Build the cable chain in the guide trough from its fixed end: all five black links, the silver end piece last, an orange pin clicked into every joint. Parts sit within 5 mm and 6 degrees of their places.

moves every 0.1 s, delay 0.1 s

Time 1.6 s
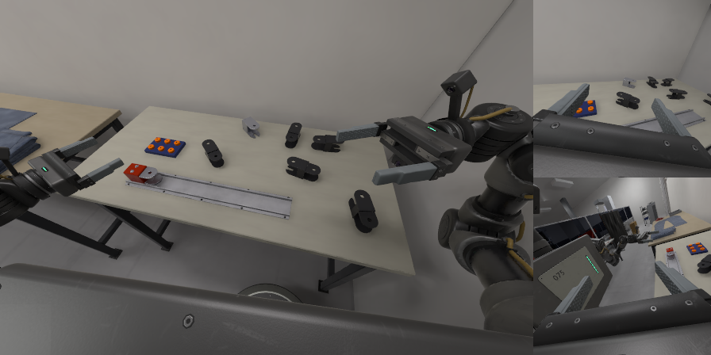C553 R536554300401507485487520597110e620605287 L394587337555508583582511444110e365615228

hold
R500498500 L500498500
R500494500e500494500 L500494500e500494500
R500488500e500488499 L500488500e500487500
R500482500e500481499 L500481500e501481500
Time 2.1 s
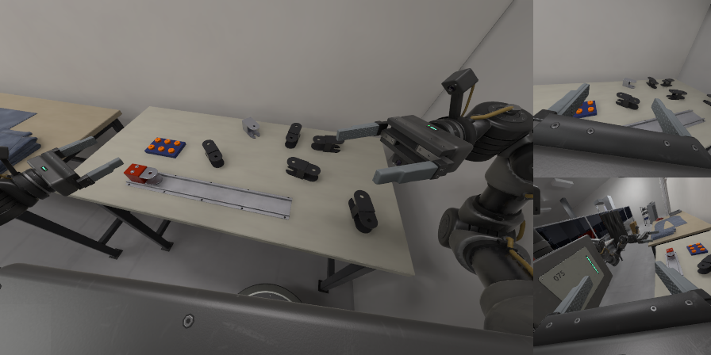C553 R536554300401507485487520597110e620606287 L394587337555508583582511444110e365615228

R500476499e500477501 L500476499e500477500
R500471500e500473503 L500471499e498474501
R500472500e500474503 L500472500e498475501
R500475500e500476501 L500475500e499476501
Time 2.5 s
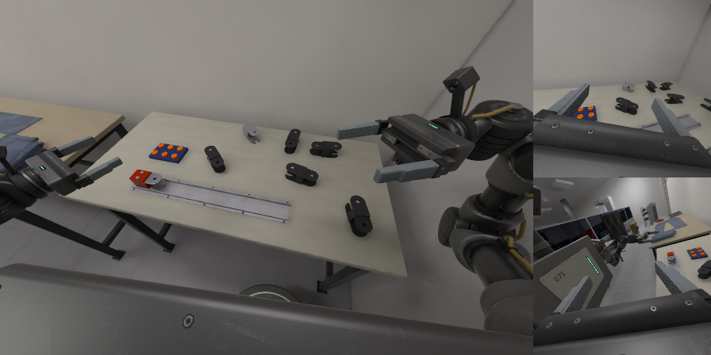C553 R536553301401507485487520597110e620606288 L394585337555508583582511444110e365615229

R500477500e500477500 L501477500e500477500
R501477500e500478499 L501478500e500477500
R501477500e500478500 L500478500e500477500
R500477500e500478500 L500477500e500478500
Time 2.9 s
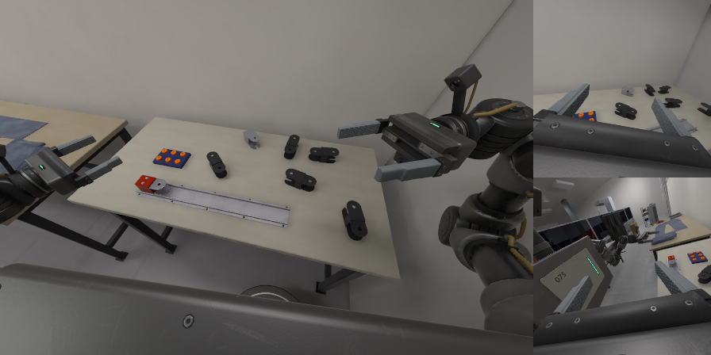C553 R536552301401507485487520597110e620605288 L394585337556508583582511444110e364615229

R500477500e500477500 L500477500e500477500
R500478500e500478499 L500478500e500477500
R500477499e500477499 L500477500e500477500
R500477499e500477500 L500476499e500477500
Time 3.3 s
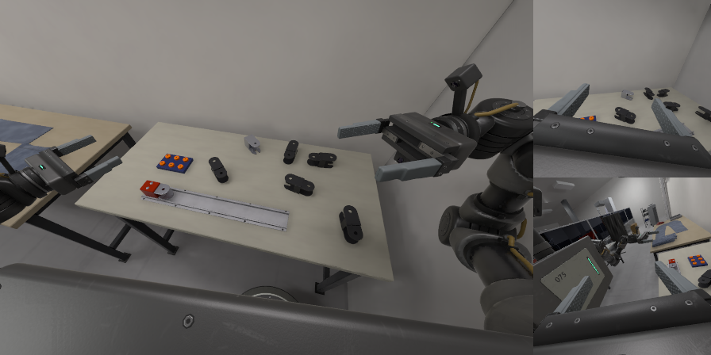C553 R536552301401507485487520597110e620605288 L394585338556508583582511444110e364615229

R500478500e500478500 L500477500e500478500
R500479500e500479499 L500479500e500479500
R500479500e500479499 L500479500e501479500
R500481500e500480497 L500481500e502480499
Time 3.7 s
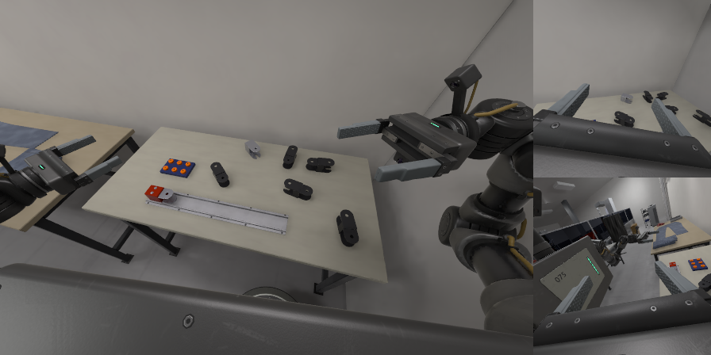C553 R536552300401507485487520597110e620605288 L394585337555508583582511444110e364615229

R500486500e500485496 L500486500e503483498
R500493500 L500493500e502491498
hold
L500500500
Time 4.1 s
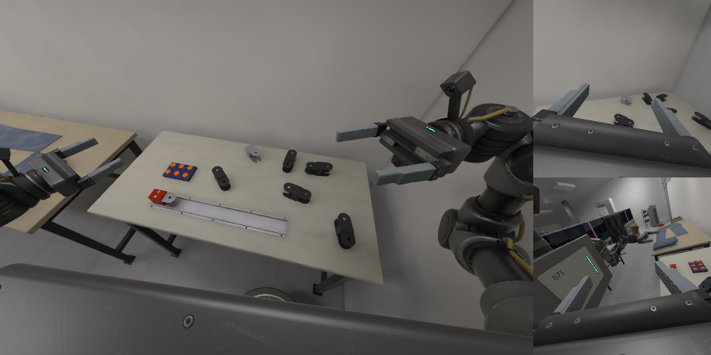C553 R536554301401507485487520597110e620606287 L394587338556508583582511444110e365615229

hold
hold
hold
B500500501
B500500506
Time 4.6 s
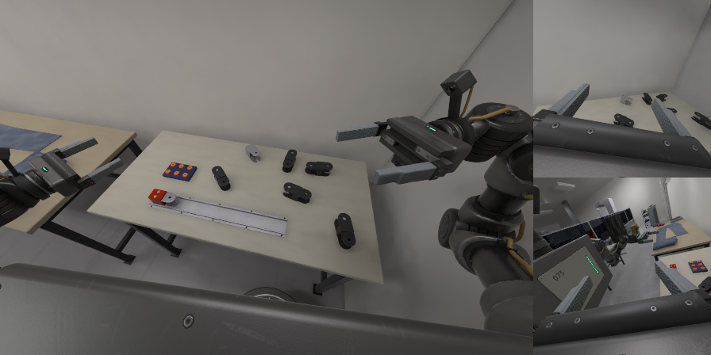C553 R536554301401507485487520597110e620605287 L394587337555508583582511444110e365615228

B500500514
R500500500 B500500524
R499500500 B500500532
L498500499 B500500541
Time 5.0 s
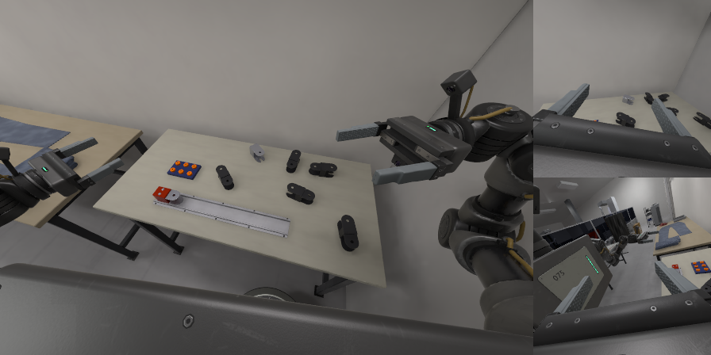C553 R536554300401507485487520597110e620605287 L394587337555508583582511444110e365615228

B500500549
L499499499 B500500555
B500500562
R499500500 L500500499 B500500568
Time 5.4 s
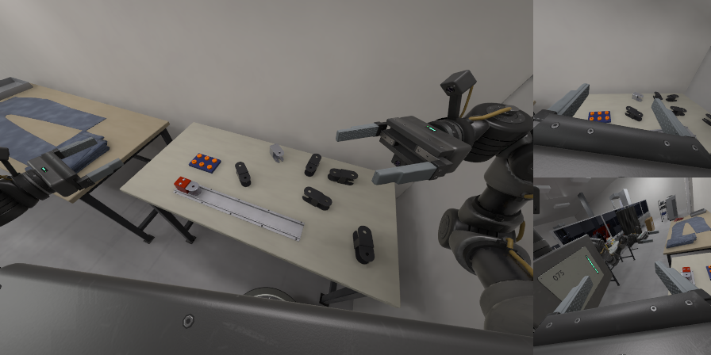C553 R536554301401507485487520597110e620605287 L394587337555508583582511444110e365615228

L499500499 B500500573
L499500499 B500500577
B500500579
B500500581
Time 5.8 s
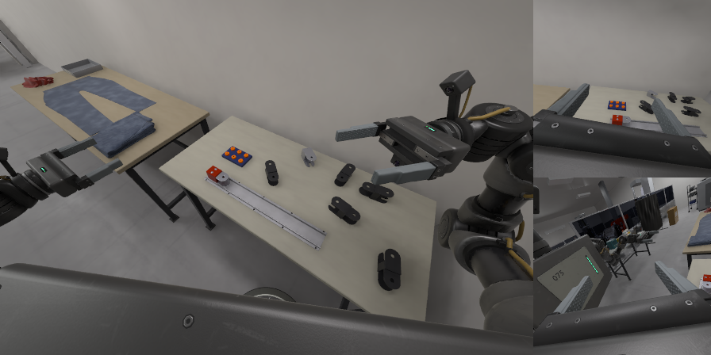C553 R536554301401507485487520597110e620605287 L394587337555508583582511444110e365615228

B500500583
B500500582
B500500582
B500500580
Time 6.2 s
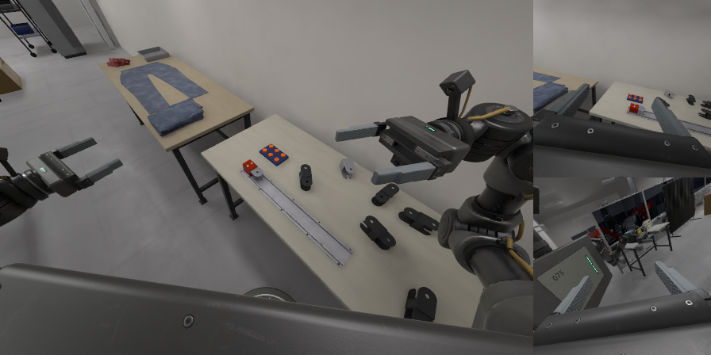C553 R536554301401507485487520597110e620605287 L394587337556508583582511444110e365615228

B500500577
B500500572
B500500567
B500500562
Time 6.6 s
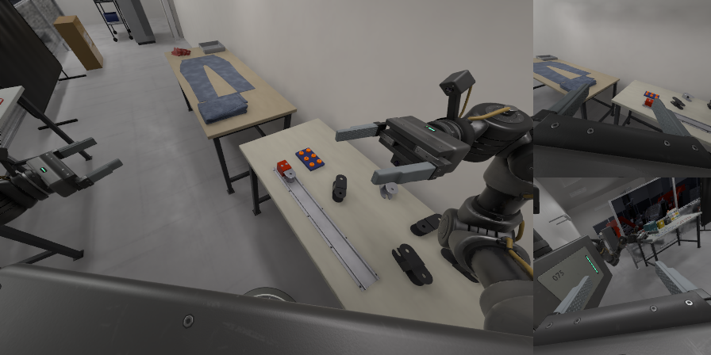C553 R536554301401507485487520597110e620605287 L394587337556508583582511444110e365615228

B500500556
B500500549
L501500500 B500500540
B500500532
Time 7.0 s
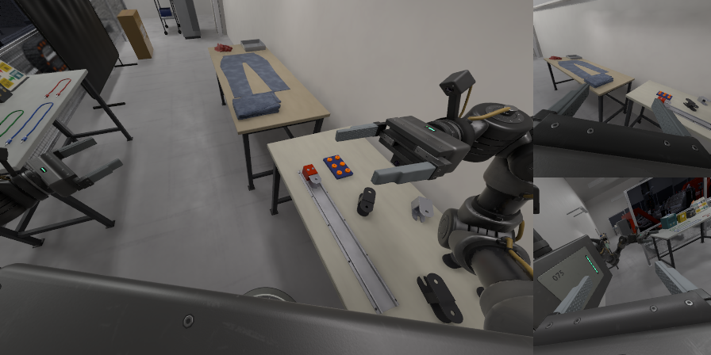C553 R536554301401507485487520597110e620605287 L394587337556508583582511444110e365615228

L502499501 B500500524
R502500499 B500500515
L502499501
B507500501
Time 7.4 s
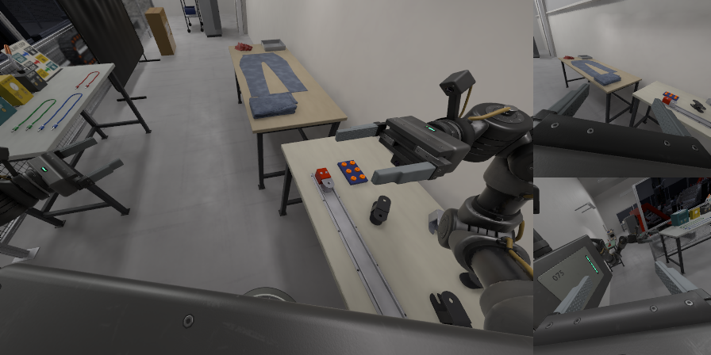C553 R536554301401507485487520597110e620605287 L394587337556508583582511444110e365615228

L501500500 B519500500
B532500499
B543500499
B552500499
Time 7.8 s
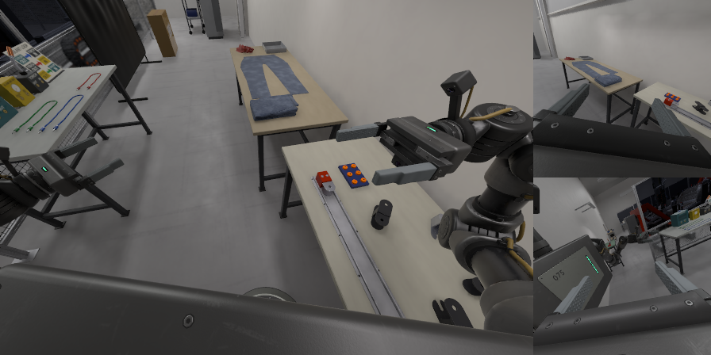C553 R536554301401507485487519597110e621606289 L394586338555508583582512444110e365615231

B559500500
B563500500
B563500500
B560500499
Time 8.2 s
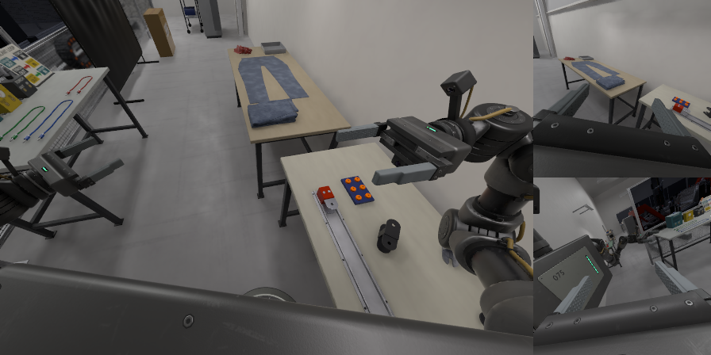C553 R536554300401507485487520597110e620605287 L394587337555508583582511444110e365615228

B555500499
B547500500
B537500500
B524500500
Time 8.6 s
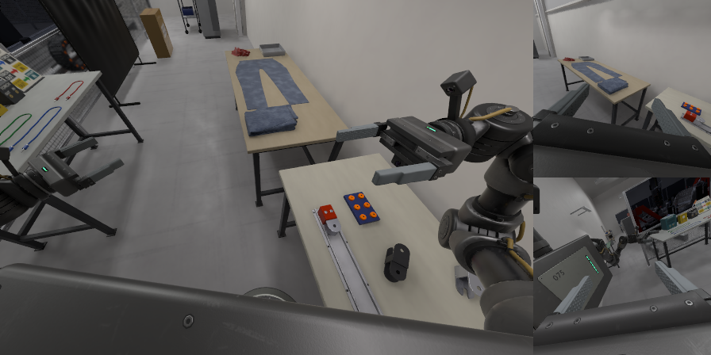C553 R536554300401507485487520597110e620605286 L394587337556509583582511444110e365615227

B511500500
B502500497
B499500491
B500500483
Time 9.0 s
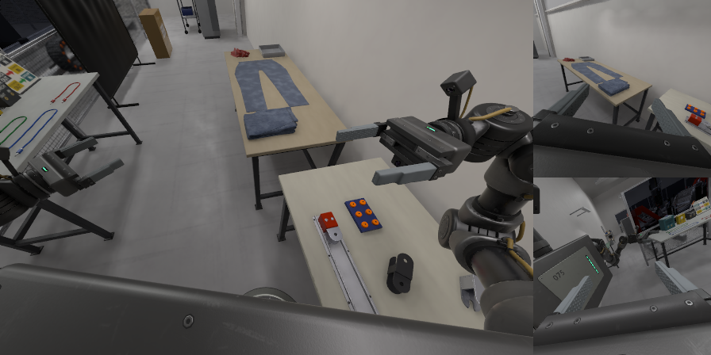C553 R536554300401507485487520597110e620605286 L394587337556509583582511444110e365615228

B500500476
R502501504 L502501504 B500500470
B500500463
R501499498 L501499499 B500500457
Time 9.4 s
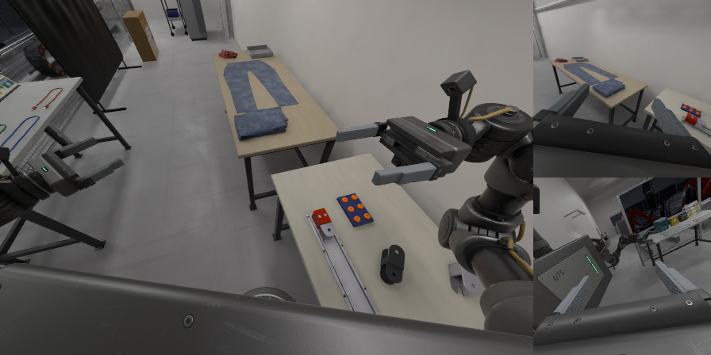C553 R536554300401507485487520597110e620605286 L394587337556508583582511444110e365615228

R501499497 B499500451
L501499500 B499500446
B500500439
B501500435
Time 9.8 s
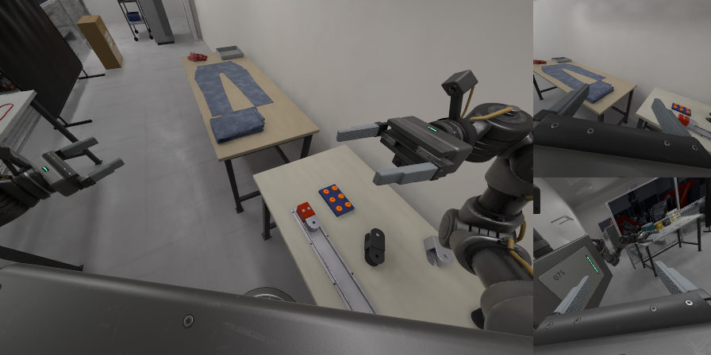C553 R536554300401507485487520597110e621605287 L395587338556508583582511444110e365615229

B500500431
R501500500 B500500427
B500500424
B500500420
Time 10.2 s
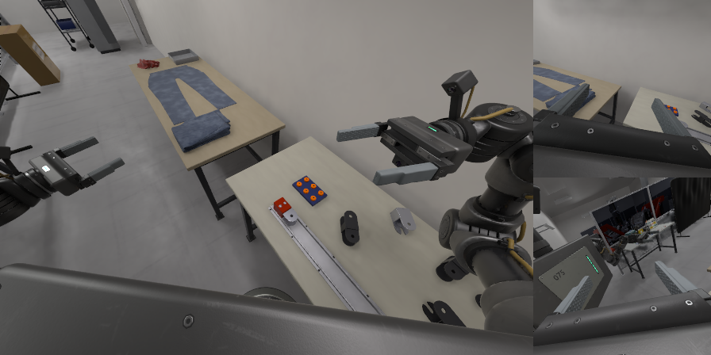C553 R536554300401507485487520597110e621605286 L395587338556508583582511444110e365615228

L501500500 B500500419
B500500416
B500500415
B500500415
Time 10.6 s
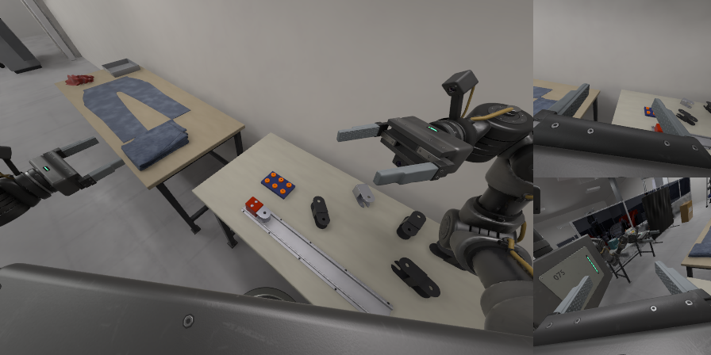C553 R536554300401507485487520597110e621605286 L395587338556508583582511444110e365615229

B500500415
B500500416
B500500417
B500500418
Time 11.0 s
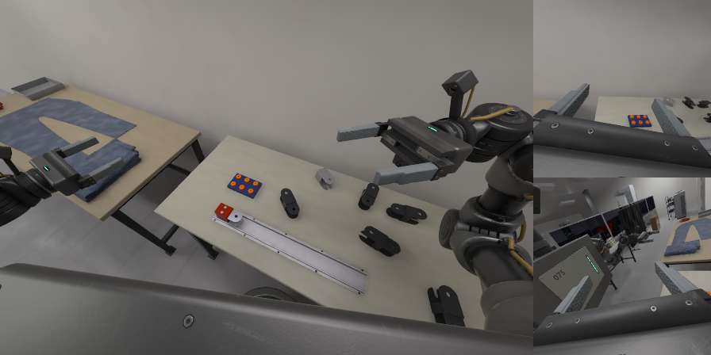C553 R536554300401507485487520597110e621605287 L395587338556508583582511444110e365615229

B500500421
B500500424
B500500427
B500500432
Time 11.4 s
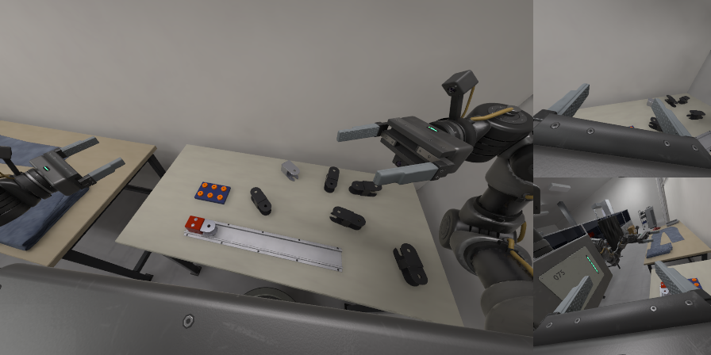C553 R536554300401507485487520597110e621605286 L395587338556508583582511444110e365615229

B500500436
B500500442
L499500499 B500500446
B500500453
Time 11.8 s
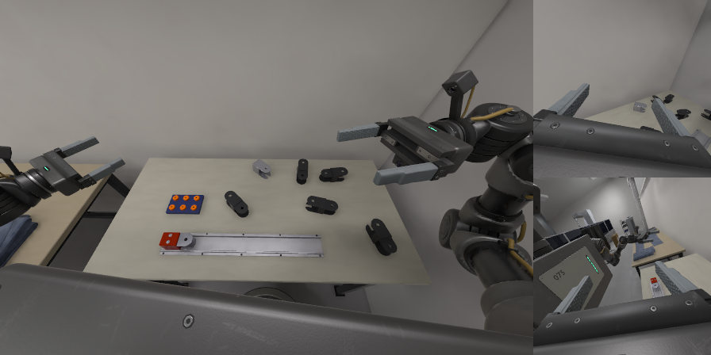C553 R536554300401507485487520597110e621605287 L395587338556508583582511444110e365615229

B500500459
B500500465
R499500500 L499500499 B500500471
B500500478
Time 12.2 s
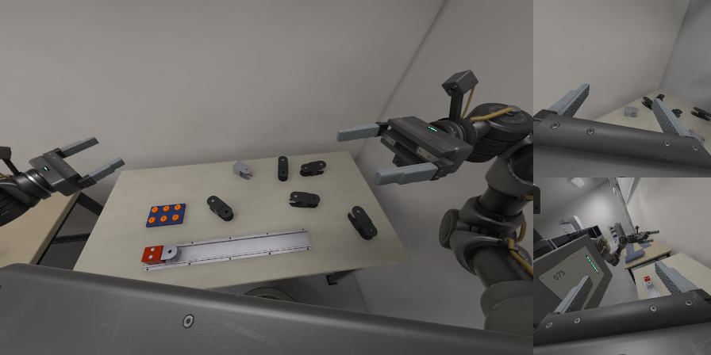C553 R536554300401507485487520597110e621605287 L395587338555508583582511444110e365615229

B500500486
R499500500 L499500499 B500500493
hold
hold
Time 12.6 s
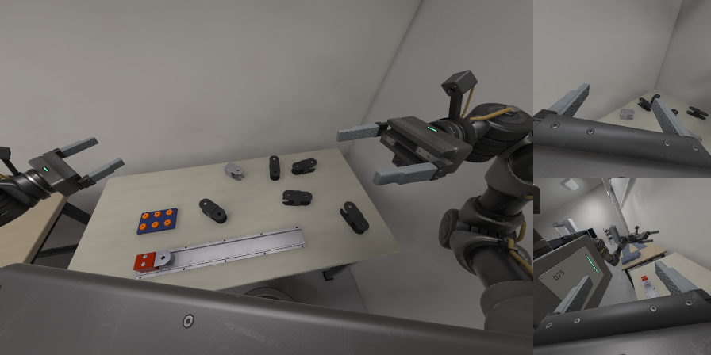C553 R536554300401507485487520597110e620605287 L394587338555508583582511444110e365615228

hold
hold
R501501500500500500472
R504506501e509501491
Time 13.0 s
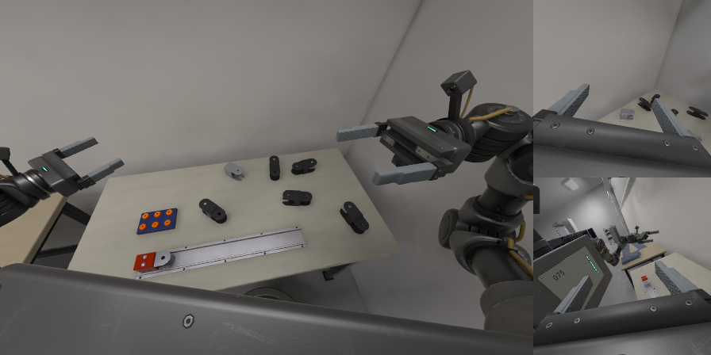C553 R536554300401507485487520597110e621605287 L394587337555508583582511444110e365615228

R507514503e519502480
R514528506e529503465
R521540508e527507460
R525547509e527505457
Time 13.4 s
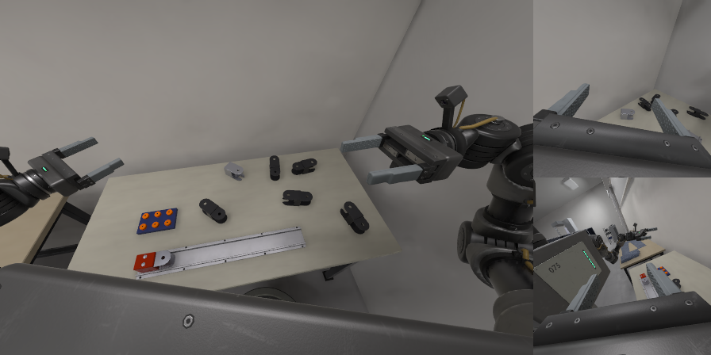C553 R540562302401507485487520597082e627606279 L394587337556508583582511444110e365615228

R526550510e525500461
R526552512
R525552512
R525551511e518489480
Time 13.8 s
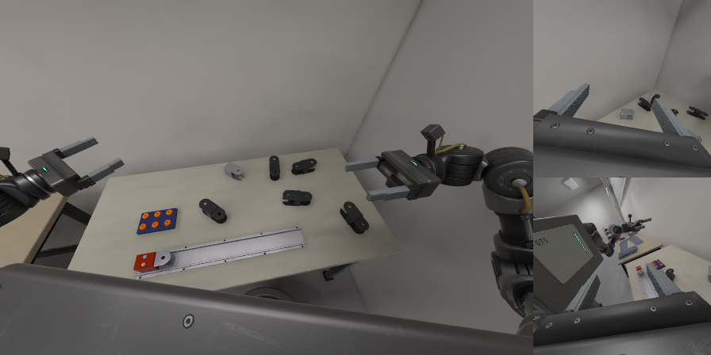C553 R550582307401506485487520597082e637607264 L394587337556508583582511444110e365615228

R524549511500501498500e517485484
R522543511501507494500
R517536510502512489500
R515533509502515486500 L500500500
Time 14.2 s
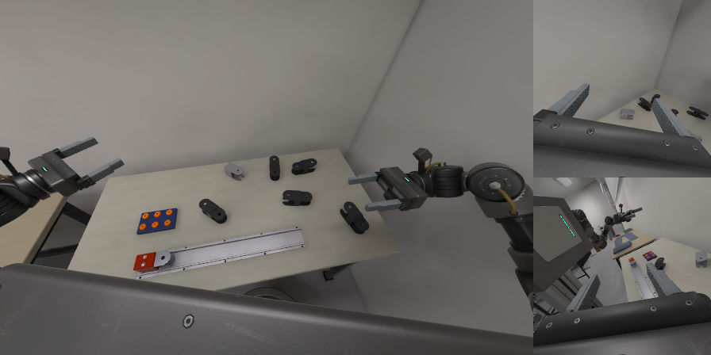C553 R559601311401511491493520598082e642603256 L394587337556508583582511444110e365615228

R514531509501516486500 L499500499
R515531510500516487500
R516531511499516487500 L500500500
R517532511499516487500
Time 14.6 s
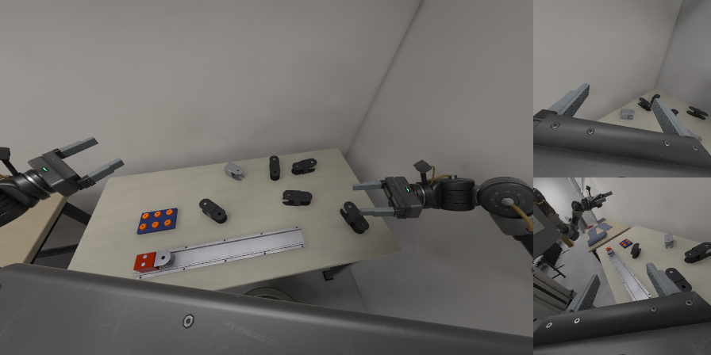C553 R565614315405529512518518597082e647602247 L394587337556508583582511444110e365615228

R517531510499516487500
R517531509498516487500
R517531509497515487500
R517531509496515487500
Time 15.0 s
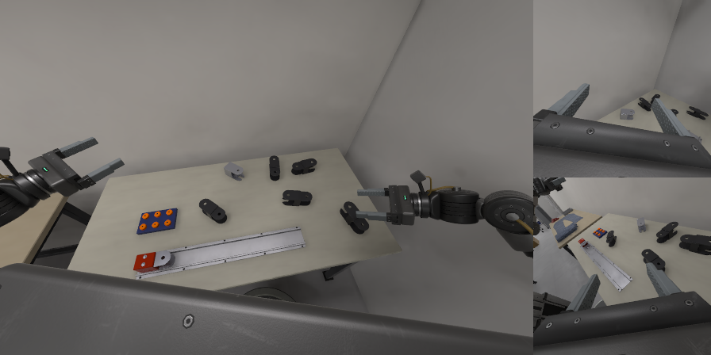C553 R572626319416546531541515590082e649601239 L394587337556508583582511444110e365615228

R517531509495516487500
R517531508495516487500
R518531508495516488500
R518530507494515488500
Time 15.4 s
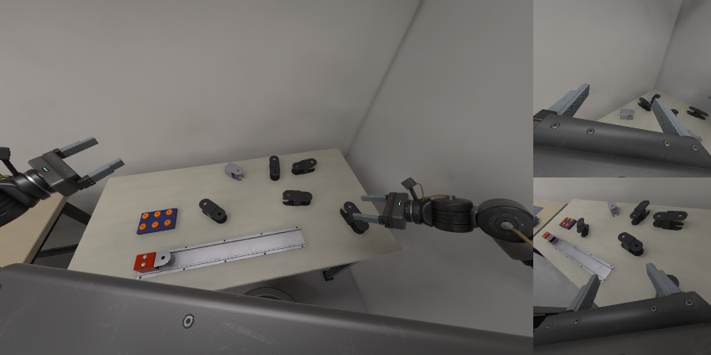C553 R579639322434561543562511578082e649601236 L394587337555508583582511444110e365615228

R518530507493515489500
R518530507493516489500e492512506
R518531507493516489500
R519531506492516489500
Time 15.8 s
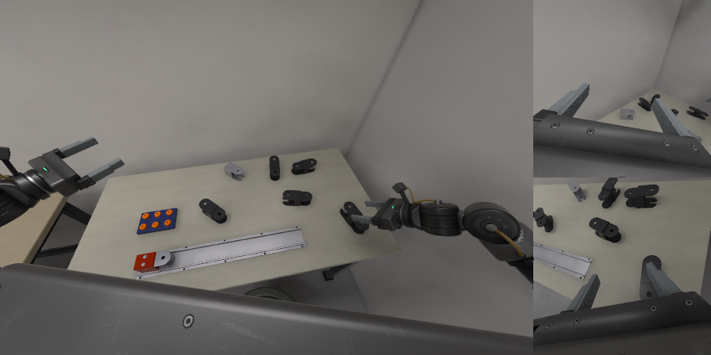C553 R586651325454574549578507562082e647604237 L394587337555508583582511444110e365615228

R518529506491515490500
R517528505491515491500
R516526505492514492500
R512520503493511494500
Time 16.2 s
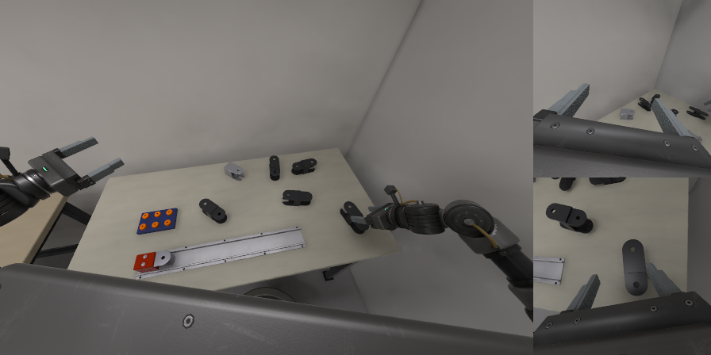C553 R593663328475585547590503544082e643609242 L394587337555508583582511444110e365615228

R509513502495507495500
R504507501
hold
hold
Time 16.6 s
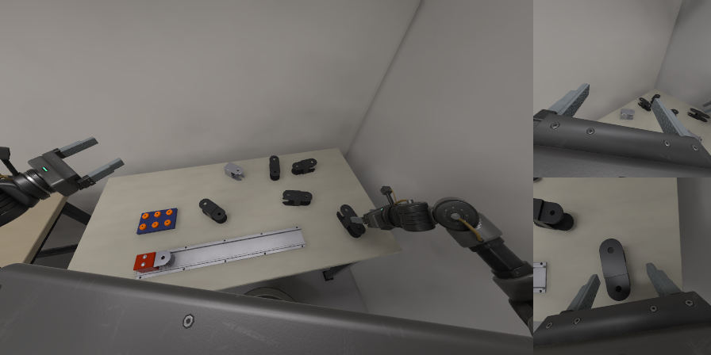C553 R596668329483588544593500536082e641611246 L394587337555508583582511444110e365615228

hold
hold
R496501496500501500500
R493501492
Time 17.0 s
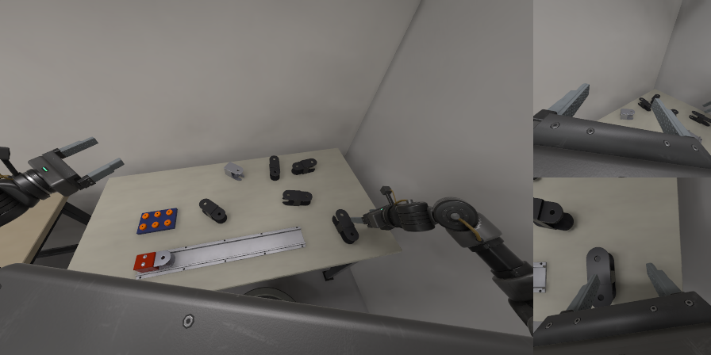C553 R596668328483588544593500536082e641611246 L394587337555508583582511444110e365615228

R490502490
R491501491499500500500
R494501494
hold
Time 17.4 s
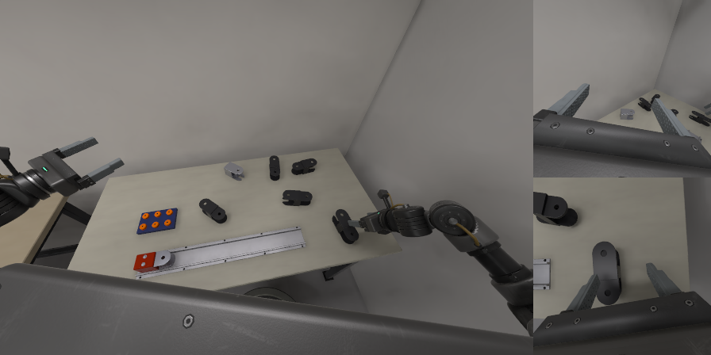C553 R593669325484589543594500535082e640612245 L394587338555508583582511444110e365615229

R500501500
hold
hold
hold
R497500498500502500500
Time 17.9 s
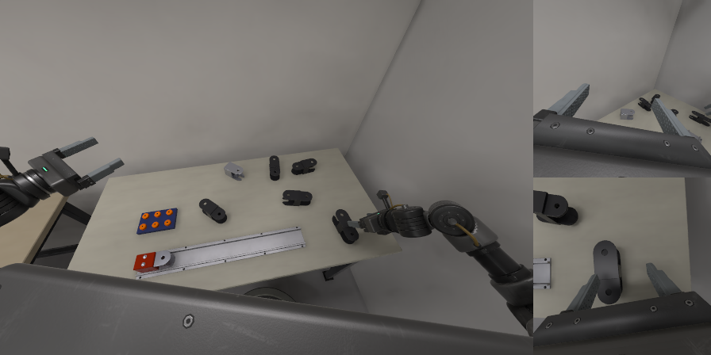C553 R592669325484589543594500535082e640612245 L394587337555508583582511444110e365615228

R492500495500503500500
R486500490500506500500
R482500488500507500500
R484500489500507500500
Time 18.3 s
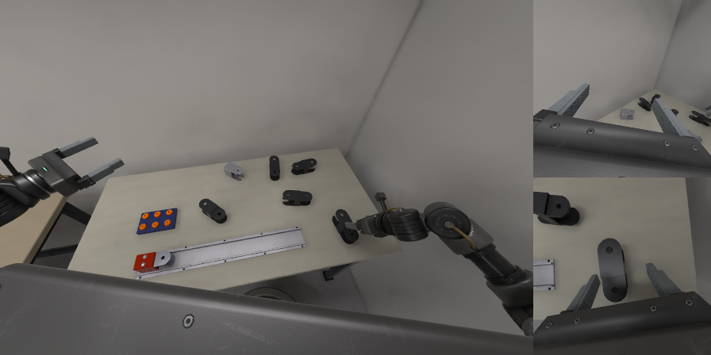C553 R589669322486589544596500529082e639613245 L394587337555508583582511444110e365615228

R489500492499505500500
R495500496e500499505
Re501497503
R500500500
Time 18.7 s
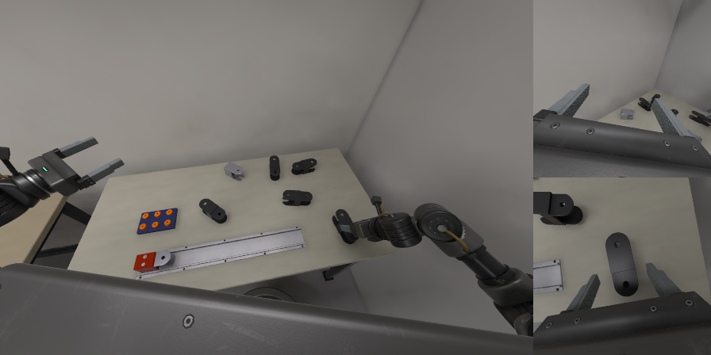C553 R585669319489589544597500524082e637615247 L394587337555508583582511444110e365615228

hold
hold
hold
R499507503
R499515506
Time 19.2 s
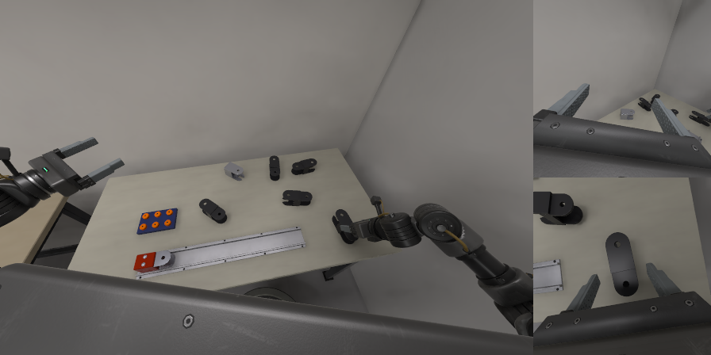C553 R585669319489589544597500524082e637615247 L394587337555508583582511444110e365615228

R497527510
R496533513
R496532512
R498523509
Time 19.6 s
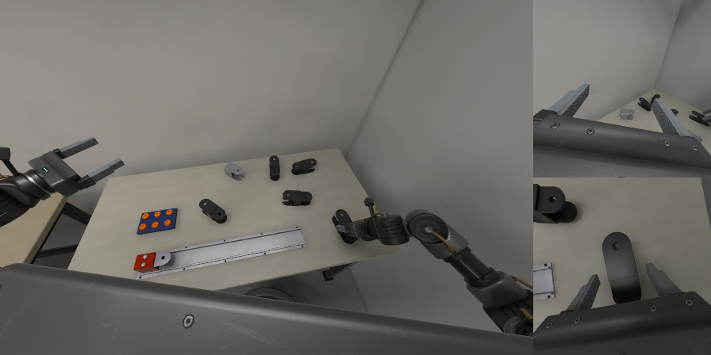C553 R583678323489589543597501524082e633620245 L394587337555508583582511444110e365615228

R499513505
R499507502
hold
hold
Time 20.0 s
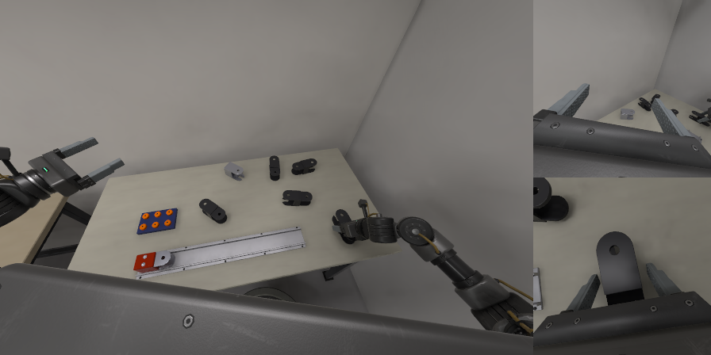C553 R583685325489589543597500524082e630623244 L394587337555508583582511444110e365615228

hold
R501500501500500500460
R500500501500500500460
R500500500500500500460
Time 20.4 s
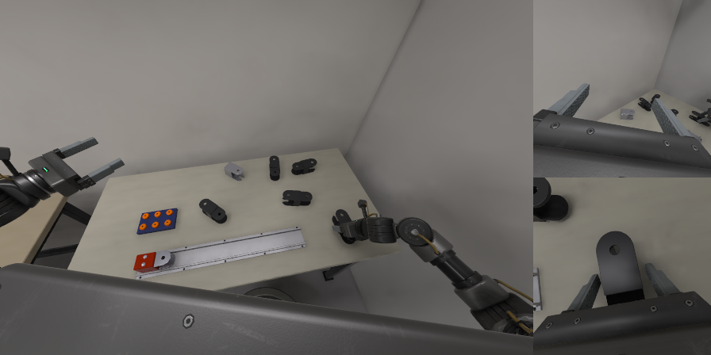C553 R583686326489589544597500524072e630623244 L394587337555508583582511444110e365615228

R500500500500500500474
hold
hold
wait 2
R500492500
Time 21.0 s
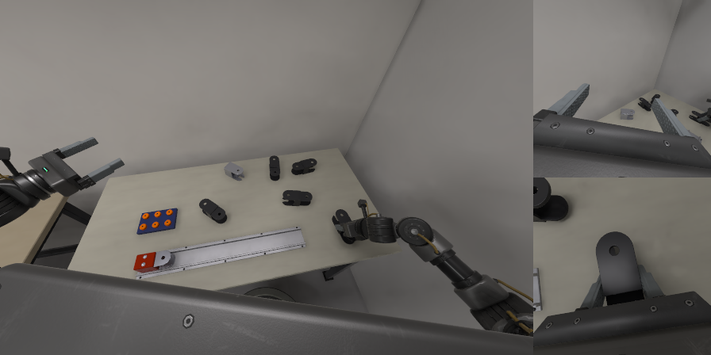C553 R583686326489589544597501524052e630623244 L394587337555508583582511444110e365615228

R498484499500499499500
R487473499500494500500
R473467498500489500500
R458471498500486500500e493495536
